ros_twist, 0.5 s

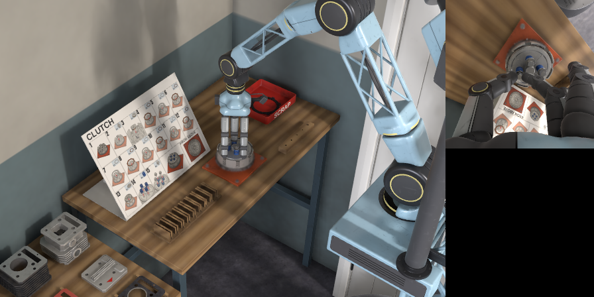R 669 15 114, 0 0 -100, -61 79 0, 7, tips 0 -16 175, 30 102 174, 0 14 177, -30 101 173. Base. Camera -359 1367 1486, 47 -60 -65, -78 -63 1

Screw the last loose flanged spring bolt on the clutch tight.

twist: {linear: {x: 0.000, y: -0.001, z: -0.002}, angular: {x: 0.00, y: 0.01, z: -1.82}}
gripper: {position: 0.000}
thumb: {thumb_x: 0.000, thumb_y: 0.000, thumb_z: 0.000}
index: {index_x: 0.000, index_y: -0.001, index_z: 0.000}
middle: {middle_x: 0.000, middle_y: 0.000, middle_z: 0.000}
ring: {ring_x: 0.000, ring_y: -0.008, ring_z: 0.004}
cmd_vel: {linear: {x: 0.000, y: 0.000}, angular: {z: 0.000}}
